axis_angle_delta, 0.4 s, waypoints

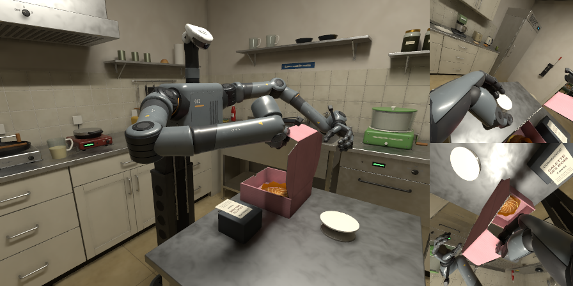R 475 28 325, 9 100 0, -26 2 -96, 0, tips 17 41 123, 24 54 124, 6 53 124, -13 50 120. L 601 279 259, -36 -83 -43, -92 39 1, 47, tips 17 -15 124, 26 -78 125, 6 -79 125, -15 -79 121. Base. Camera 727 -779 512, -56 78 -26, 81 58 -1

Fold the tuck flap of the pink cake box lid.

right position: -0.2 -0.1 -2.1; rotation: -0.08 -1.00 -0.02 23.0; thumb: 0.4 2.3 -1.0; index: -0.1 -1.4 -0.6; middle: 0.0 -0.5 -0.4; ring: 0.0 -0.3 0.0
left position: -0.8 0.0 0.0; rotation: -0.75 0.40 -0.54 0.9; gripper: 4.7; thumb: 0.0 0.0 0.0; index: 0.0 0.1 0.0; middle: 0.0 0.0 0.0; ring: 0.0 0.0 0.0
base: 0.0 0.0 0.0
